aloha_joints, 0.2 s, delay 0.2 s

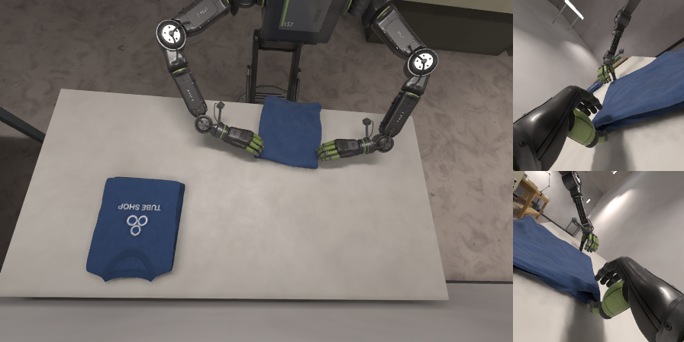R joints 80 52 -113 79 9 44 61, 516 -157 849, 16 57 -80, 22 77 60, 40, tips 15 19 124, 21 75 125, 4 74 125, -13 75 122, -28 77 109. L joints 86 39 -125 66 17 57 58, 534 127 851, 7 -60 -80, -9 80 -60, 40, tips 15 -19 124, 21 -75 125, 4 -74 125, -12 -75 122, -28 -77 109. Torso joints 385. Base. Camera 910 -241 1740, -31 10 -95, 1 100 10
[1.494, 0.683, -2.176, 1.150, 0.299, 0.988, 1.006, 0.42, 0.015, -0.019, 0.124, 0.021, -0.075, 0.125, 0.004, -0.074, 0.125, -0.012, -0.075, 0.122, -0.028, -0.077, 0.109, 1.399, 0.902, -1.979, 1.383, 0.155, 0.763, 1.065, 0.42, 0.015, 0.019, 0.124, 0.021, 0.075, 0.125, 0.004, 0.074, 0.125, -0.013, 0.075, 0.122, -0.028, 0.077, 0.109, 0.385, 0.000, 0.000, 0.000]

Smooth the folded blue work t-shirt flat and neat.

[1.463, 0.642, -2.151, 1.130, 0.311, 0.983, 0.993, 0.42, 0.015, -0.019, 0.124, 0.021, -0.075, 0.125, 0.004, -0.074, 0.125, -0.012, -0.075, 0.122, -0.028, -0.077, 0.109, 1.354, 0.862, -1.944, 1.372, 0.182, 0.748, 1.029, 0.42, 0.015, 0.019, 0.124, 0.021, 0.075, 0.125, 0.004, 0.075, 0.125, -0.013, 0.075, 0.122, -0.028, 0.077, 0.109, 0.385, 0.000, 0.000, 0.000]
